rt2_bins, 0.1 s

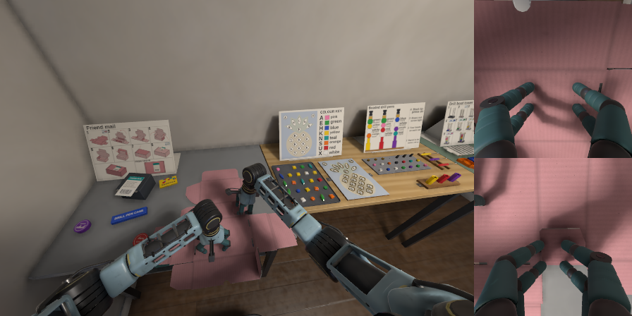R 517 -92 811, 0 19 -98, 100 -2 0, 24, tips 18 -21 132, 19 20 132, -19 18 132, -19 -18 132. L 386 38 797, 0 0 -100, 3 100 0, 55, tips 19 36 131, 19 -35 130, -19 -39 131, -19 39 131. Base. Camera 134 -12 1445, 75 -11 -65, -15 -99 0

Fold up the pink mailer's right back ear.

0 129 120 135 138 126 141 161 128 130 128 128 129 127 128 128 128 128 128 128 128 127 128 128 128 128 114 128 128 128 128 128 128 128 128 128 128 128 128 128 128 128
